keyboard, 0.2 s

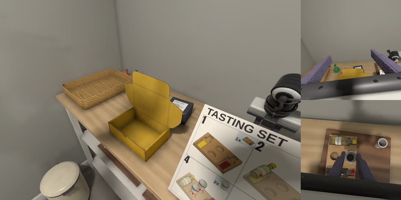R 432 409 380, 30 91 28, 68 0 -73, 37. L -133 -93 296, 58 27 77, 80 -3 -60, 128. Base. Camera 499, 0 56 83, 100 0 0

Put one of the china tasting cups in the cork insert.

R> a1 f11 w2 q1 x3
